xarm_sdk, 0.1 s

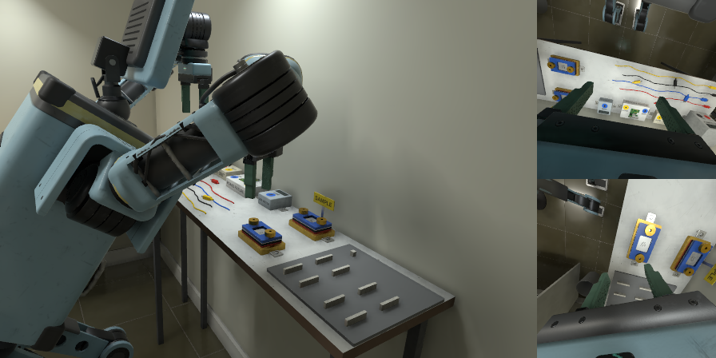R 386 -232 155, 0 0 -100, 87 49 0, 60. L 359 63 283, 0 0 -100, 0 100 0, 110. Base. Camera -10 -863 402, 53 80 -29, 84 -54 5
right.set_servo_cartesian([386.1, -232.0, 155.1, 179.9, -0.1, 119.2])
right.set_gripper_position(467)
left.set_servo_cartesian([359.4, 63.4, 283.5, -180.0, 0.0, 180.0])
left.set_gripper_position(850)
base.move(0.0, 0.0, 0.0)

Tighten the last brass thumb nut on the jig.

right.set_servo_cartesian([384.9, -231.4, 157.7, 180.2, -0.2, 119.2])
left.set_servo_cartesian([360.0, 63.5, 283.3, -180.0, 0.0, 180.0])
base.move(0.1, -0.1, 0.0)
